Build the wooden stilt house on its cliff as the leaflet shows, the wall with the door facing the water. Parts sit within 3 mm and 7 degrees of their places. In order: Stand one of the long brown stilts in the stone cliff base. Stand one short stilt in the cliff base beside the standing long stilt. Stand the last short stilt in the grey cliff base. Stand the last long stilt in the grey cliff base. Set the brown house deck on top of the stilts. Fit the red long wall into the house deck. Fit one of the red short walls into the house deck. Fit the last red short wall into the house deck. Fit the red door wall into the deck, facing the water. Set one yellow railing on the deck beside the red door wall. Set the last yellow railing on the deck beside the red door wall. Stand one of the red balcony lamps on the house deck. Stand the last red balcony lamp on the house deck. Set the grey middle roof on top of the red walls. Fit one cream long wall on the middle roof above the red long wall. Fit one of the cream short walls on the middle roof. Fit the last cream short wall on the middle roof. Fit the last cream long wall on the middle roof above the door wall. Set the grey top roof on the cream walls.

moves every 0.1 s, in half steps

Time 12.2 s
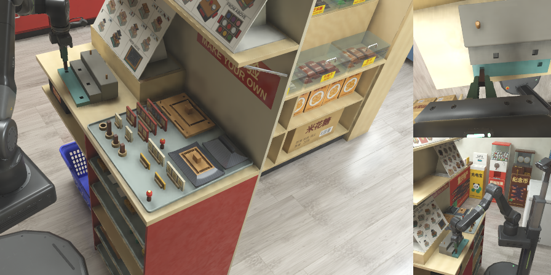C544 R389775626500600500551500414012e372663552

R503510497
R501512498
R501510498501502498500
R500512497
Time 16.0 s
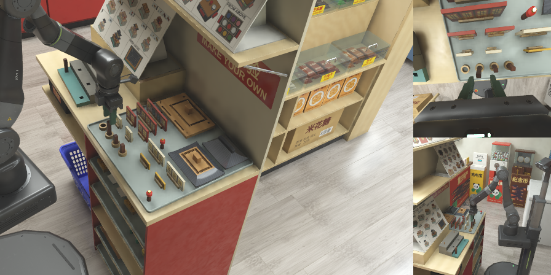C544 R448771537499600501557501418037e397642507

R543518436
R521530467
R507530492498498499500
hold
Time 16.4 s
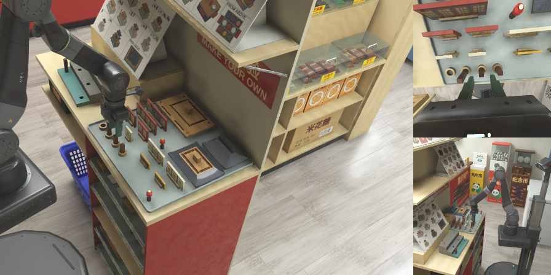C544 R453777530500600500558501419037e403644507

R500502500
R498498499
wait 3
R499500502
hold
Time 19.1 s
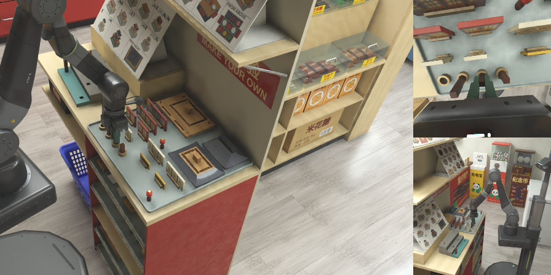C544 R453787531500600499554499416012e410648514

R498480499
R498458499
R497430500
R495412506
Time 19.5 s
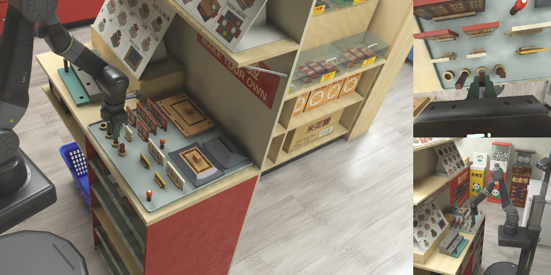C544 R453779531500600499554499416012e404644509

R483410525500502500500
R472422550
R459452574
R451484590502502501500
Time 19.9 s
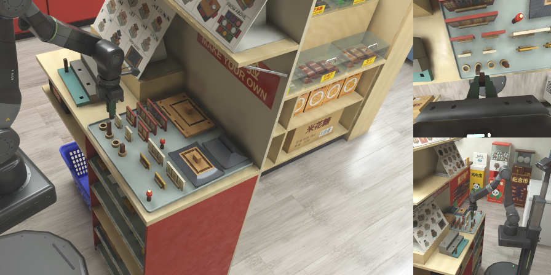C544 R447762541501600499554499416012e392640503

R450502597
R447508597
R447510597
R447508597502502501500
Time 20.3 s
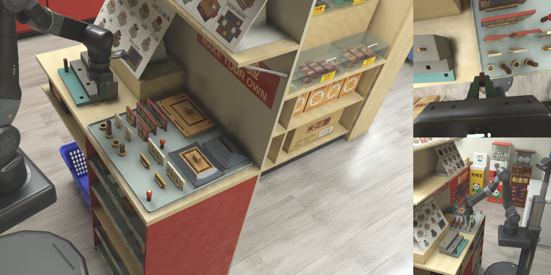C544 R436763563500600499553499415012e390642512

R448508596
R448510596
R448510596
R448508596503502500500
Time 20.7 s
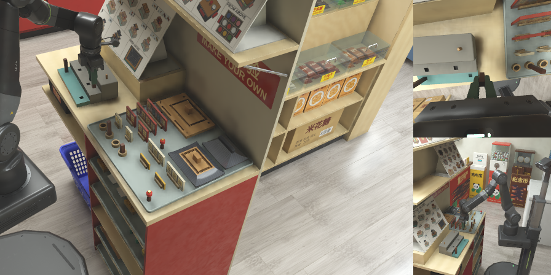C544 R424765584500600499552499415012e387646525

R448508596
R448508596
R449508594
R449508591500502500500
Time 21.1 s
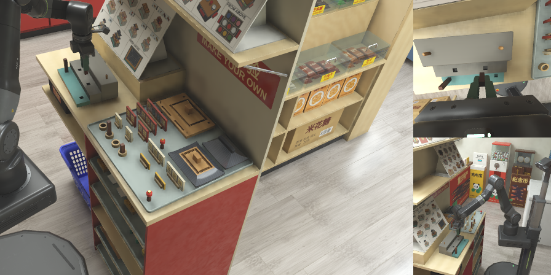C544 R413767606500600500551500414012e383653538

R450510587
R455516578
R473526549
R490532518
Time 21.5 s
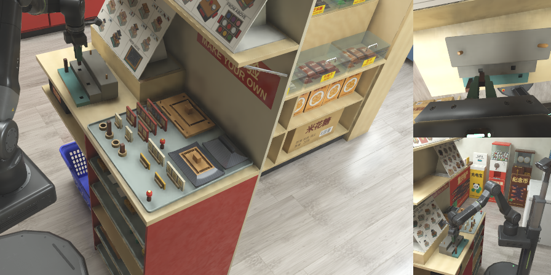C544 R403772623501600499551499414012e379661550

R499520502
hold
hold
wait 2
R501498496
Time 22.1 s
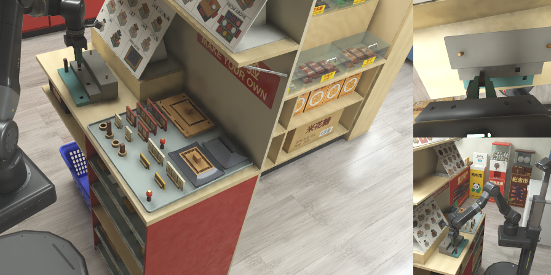C544 R403774623500600500551499414012e379663551

R502498494
hold
hold
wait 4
R500506497502502501500
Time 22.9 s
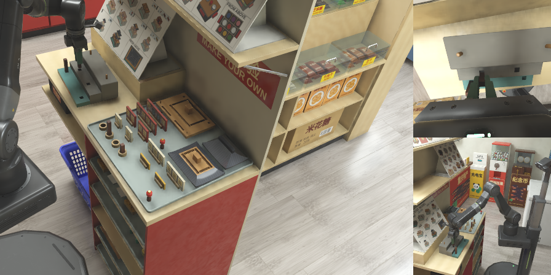C544 R404774623500600500551499414012e380663551

R500512497
R500512497
R500510497
R500512497
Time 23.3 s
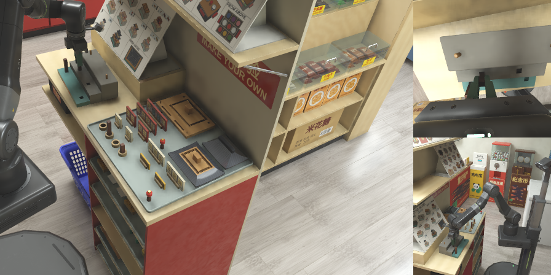C544 R404777623500600500550500413012e380664552

R500514497
R500514497
R500510497
R500504497
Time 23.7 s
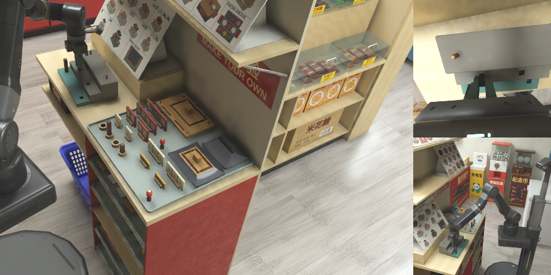C544 R404781623500600500550500413012e380665553

hold
hold
R500498497500500500510
R500498497500500500509
hold
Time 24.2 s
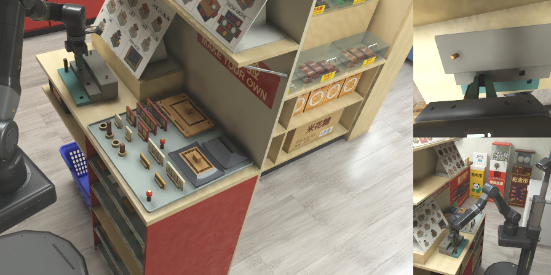C544 R404781623500600500550500413022e380665554

hold
R500490497
R500474497
R505458488500500500516
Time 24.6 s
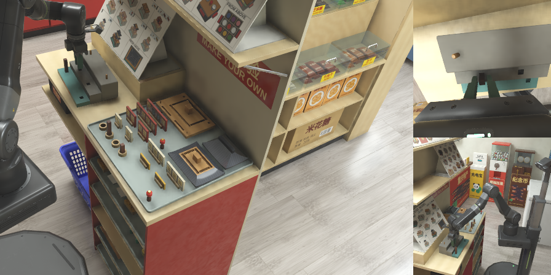C544 R403778623500600500550500413021e380664552

R515448471500498500500
R528456447
R542478425500498500500
R548494412
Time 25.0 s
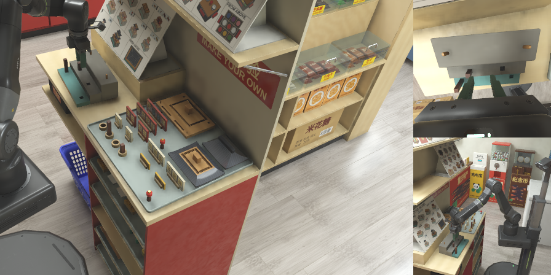C544 R409770612500600500551500414037e382656543

R549500407500498500500
R548500409
R549500410500498500500
R551500409
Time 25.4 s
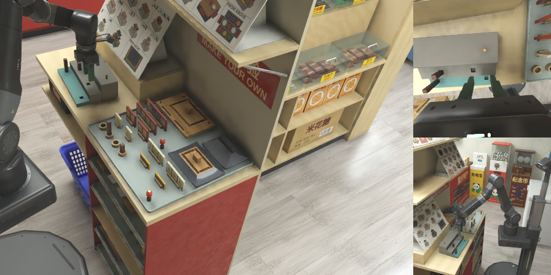C544 R420771593499600501552501415037e387650532

R549498407498498499500
R548498409498496499500
R548500409
R549500407
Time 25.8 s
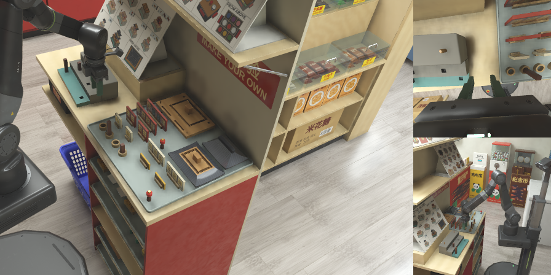C544 R431771573500600500554500416037e391646522

R549500410498498499500
R549500410
R548500409500498500500
R548500409500498500500
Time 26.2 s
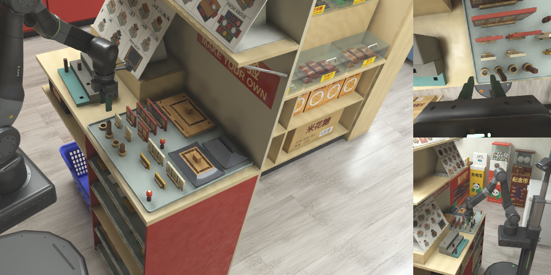C544 R442771553499600500555501417037e395643513

R549500410498498499500
R549500410498498499500
R549500410498498499500
R547504413498498499500
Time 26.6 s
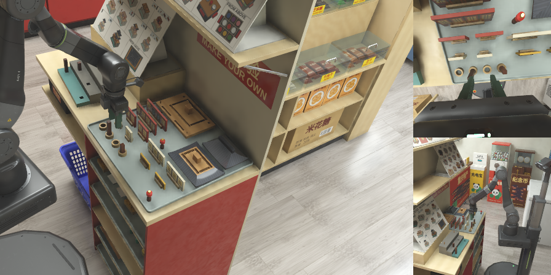C544 R453771533500600500557500418037e400642505

R543510421498498499500
R532520443
R514530472
R504526493
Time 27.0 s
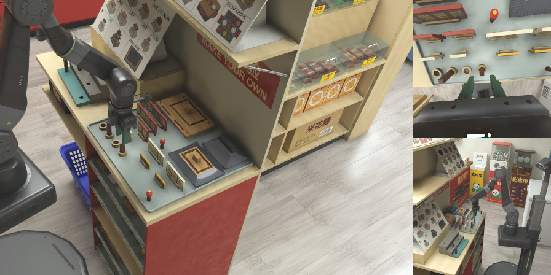C544 R460776520500600500557500418037e406644503

hold
R497502500
hold
hold
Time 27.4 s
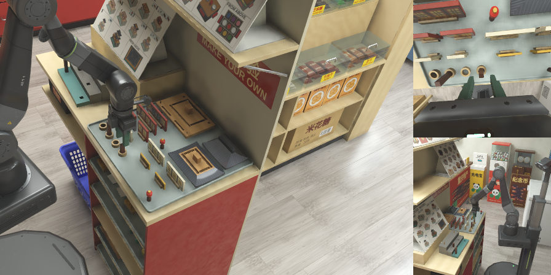C544 R460777520500600500557500418037e407644504

hold
hold
R499500502
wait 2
R497498500
hold
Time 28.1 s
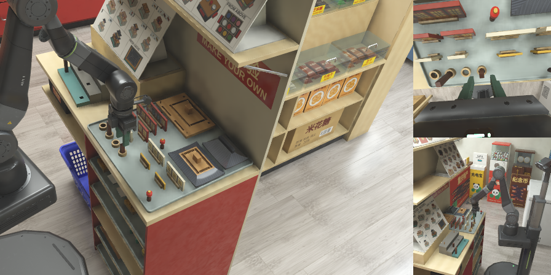C544 R460777521500600500557500418037e407644504

R498500499
R498510499500502500500
R497520500500504500500
R497530500
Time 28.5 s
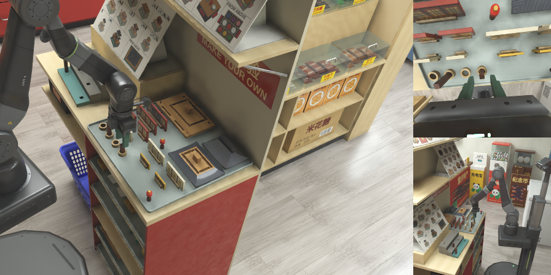C544 R460780521500600500556500417037e409645505

R498538499500502500500
R498534499
R498524499
R498512499
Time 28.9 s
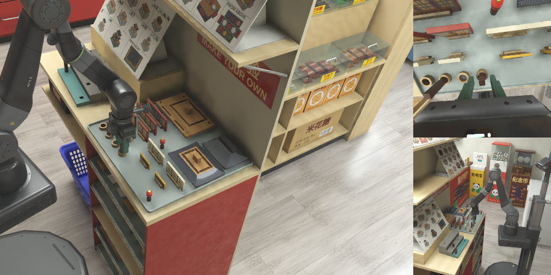C544 R460787521500600499555500417037e414648509

hold
hold
R497498500501500498463
hold
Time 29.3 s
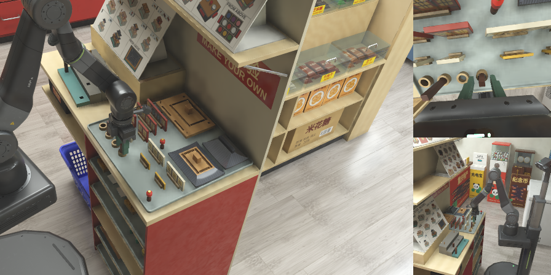C544 R460787521500600500555500417037e415649509

hold
hold
hold
hold
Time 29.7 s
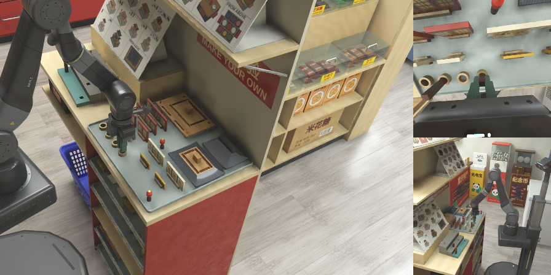C544 R460787521500600500555500417012e415649509

hold
hold
R500480500
R500460500
R496434505500502500500
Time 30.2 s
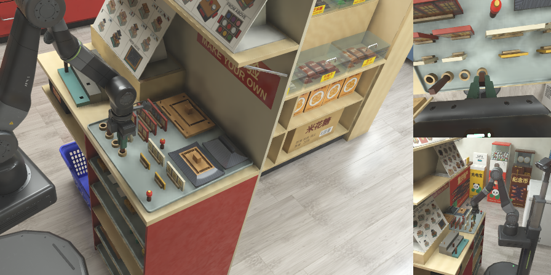C544 R460781521500600500555500417012e411647507

R491416513
R475420537
R463438563500502500500
R454464582
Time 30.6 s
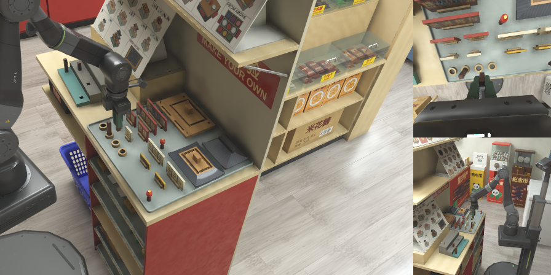C544 R454766531501600500554499416012e398641502

R449488591502502501500
R448500596
R448502596
R447500594502502501500
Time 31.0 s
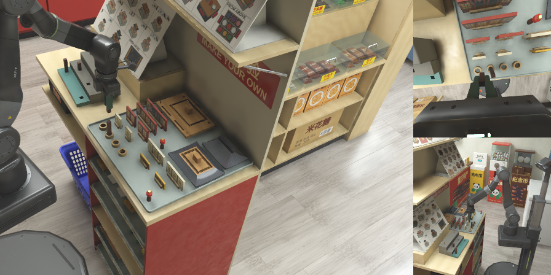C544 R443765552501600500553499415012e393641508

R447500594
R448502593
R449502594502502501500
R449502594
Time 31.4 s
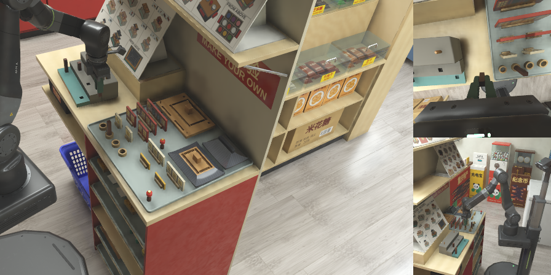C544 R431765573500600500552500414012e390644518

R447500594
R448500593
R449502591500502500500
R454516582
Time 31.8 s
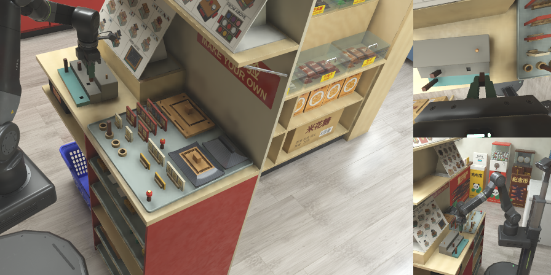C544 R420766594500600499551499414012e386649529

R462530568502502501500
R477538538
R492536512
R498522499503500500500
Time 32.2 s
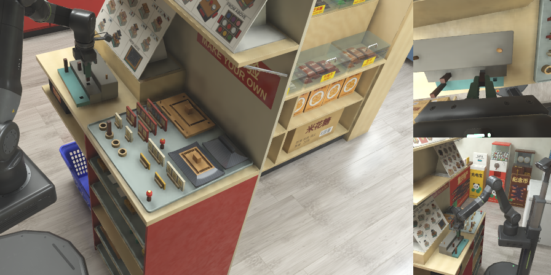C544 R416774602500600500550500414012e385654539

hold
hold
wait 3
R501498496
hold
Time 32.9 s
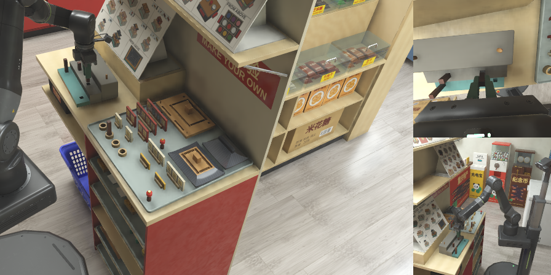C544 R416775602500600500550500414012e385654539

R501496496
hold
hold
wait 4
R500508497
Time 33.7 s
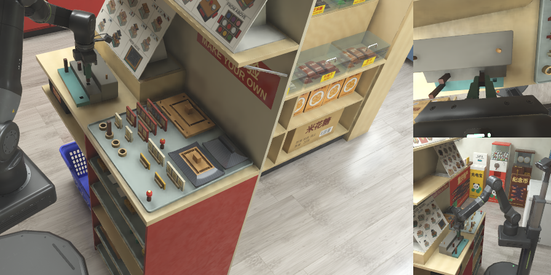C544 R416774601500600500550500414012e386654539

R500516497
R500514497
R500510497500500500500
R500512497
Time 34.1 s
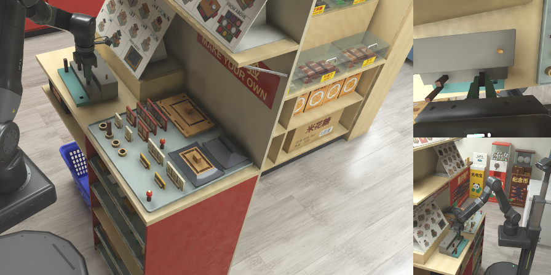C544 R416778601500600500550500414012e386655541

R500514497
R500514497
R500510497
hold
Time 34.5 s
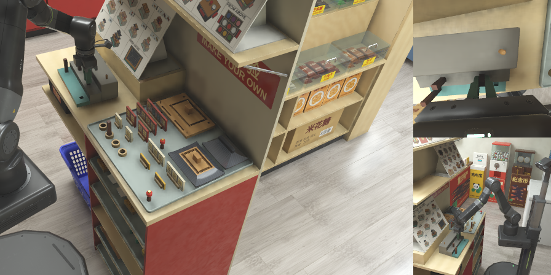C544 R416781601500600500550500414012e386657543

hold
R500500497500500500510
R500500497500500500509
hold
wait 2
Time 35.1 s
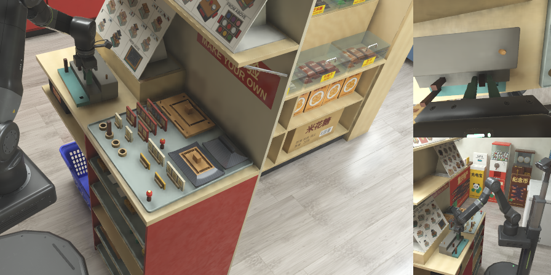C544 R416781601500600500550500414022e386657543

hold
R500494497
R500480497
R502462494500500500516
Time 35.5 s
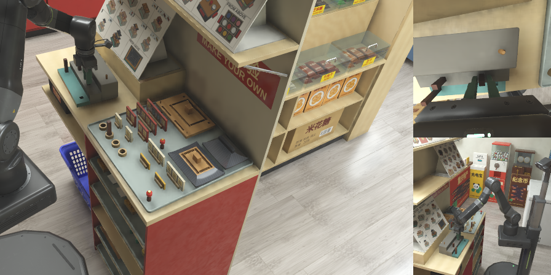C544 R416779601500600500550500414021e386656542

R511450475500498500500
R524448449
R536462423500496500500
R545480406
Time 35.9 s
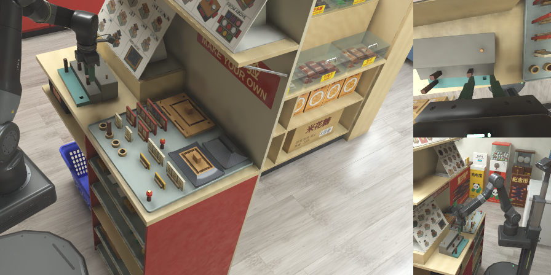C544 R421770591500600500552500415037e387649531

R547490401500496500500
R549490399500496500500
R549490399498496499500
R547490401498496499500
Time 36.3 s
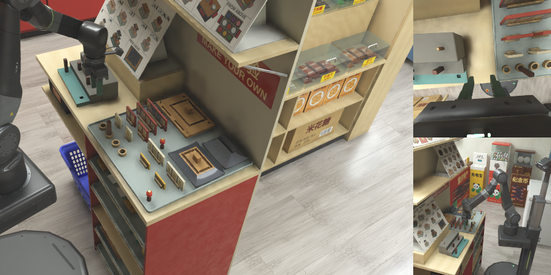C544 R432767569500600500554500416037e390644518

R547490401
R547490401500498500500
R546496405500496500500
R540504415498496499500
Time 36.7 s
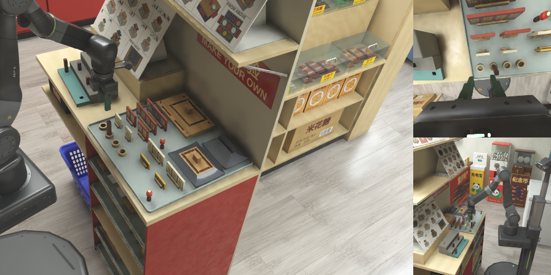C544 R442766548499600501557501418037e392641507

R525518447
R510530480498498499500
R502522494
R500508497
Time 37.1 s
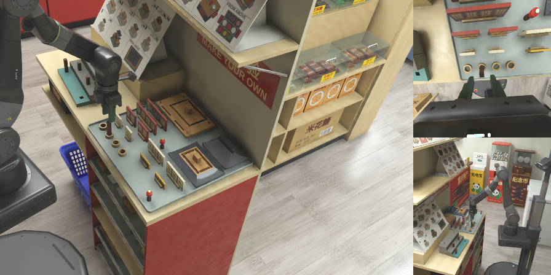C544 R446771541500600500558500419037e396642507

R498500499
hold
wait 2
R499500502
hold
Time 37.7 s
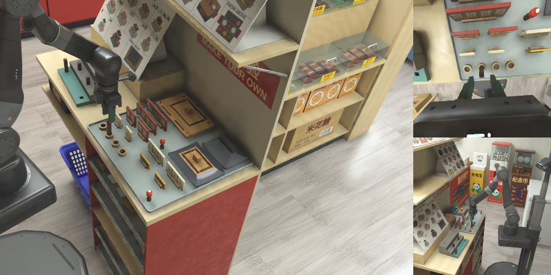C544 R446771541500600500558500418037e396642507

hold
hold
R497510500500504500500
R499522502500506500500
R500534500500504500500
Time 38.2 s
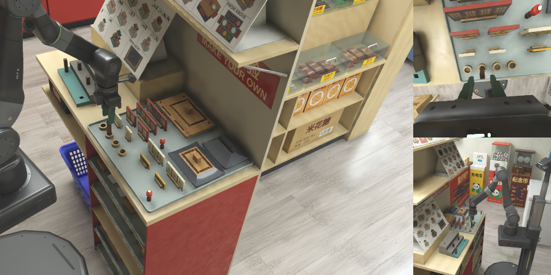C544 R446773541500600500556500417037e397643509

R498540499
R498534499
R500524500
R498512499
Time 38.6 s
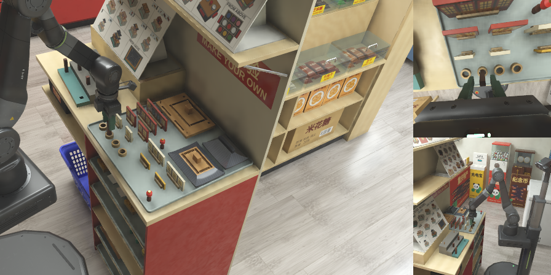C544 R446781541500600500555500417037e401645514

hold
R498500499
R498500499500502500463
hold
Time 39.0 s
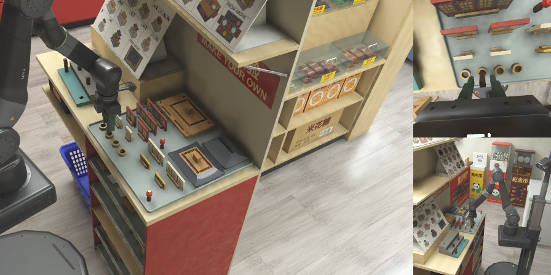C544 R445781541500600500555500416037e402646515

hold
hold
R500498500
hold
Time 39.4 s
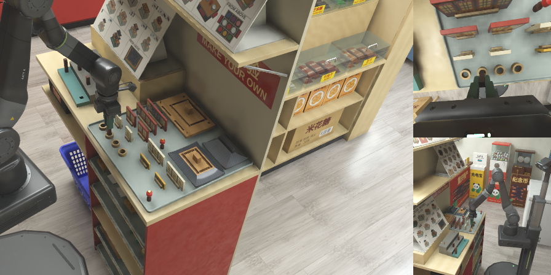C544 R445781541500600500555500416012e402646515

hold
hold
R498480499
R495462503
